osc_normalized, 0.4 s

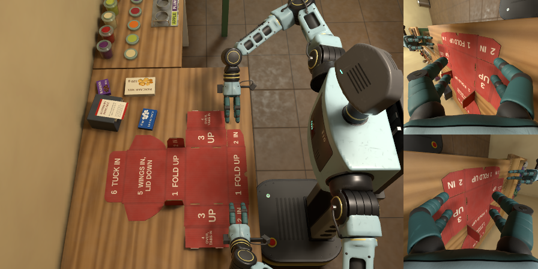R 359 -197 954, -1 76 -65, 0 65 76, 74, tips 18 -46 131, 19 45 131, -19 45 131, -19 -44 131. L 355 187 954, 0 -76 -65, 0 65 -76, 79, tips 18 48 131, 19 -48 131, -19 -48 131, -19 48 131. Base. Camera 439 514 2184, 2 -46 -89, -100 0 -3

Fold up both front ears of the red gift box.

[-0.038, 0.061, -0.227, -0.063, -0.006, 0.007, -0.38, 0.000, -0.031, -0.001, 0.000, 0.039, -0.001, 0.000, 0.039, -0.001, 0.000, -0.050, -0.001, -0.034, -0.065, -0.225, 0.064, -0.010, 0.001, -0.40, 0.000, 0.023, -0.003, 0.000, -0.039, -0.003, 0.000, -0.039, -0.003, 0.000, 0.039, -0.003, 0.000, 0.000, 0.000]
